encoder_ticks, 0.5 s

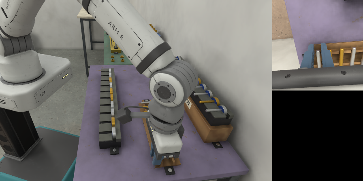R joints 21 47 77 0 56 -44, 663 -226 25, -1 0 -100, -40 92 1, 14. Torso joints 433. Camera 653 -493 404, -17 81 -57, 97 25 7
2282,2586,2925,2048,2688,1549,14,433

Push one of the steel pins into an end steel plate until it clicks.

2282,2585,2928,2048,2686,1549,0,433
